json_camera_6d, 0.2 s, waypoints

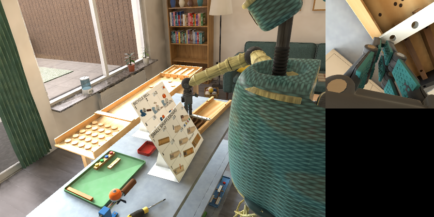R 194 29 1855, 8 90 44, 8 43 -90, 8. Base. Camera 928, -8 -89 -44
{"arm": {"position": [0.194, 0.029, 1.855], "rotation": [0.994, -0.105, 0.036, 0.078, 0.432, -0.898], "gripper": 0.008}, "base": [0.000, 0.000, 0.000]}

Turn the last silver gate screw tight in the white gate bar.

{"arm": {"position": [0.193, 0.028, 1.857], "rotation": [0.997, -0.053, -0.065, -0.034, 0.448, -0.893], "gripper": 0.000}, "base": [0.000, 0.000, 0.000]}
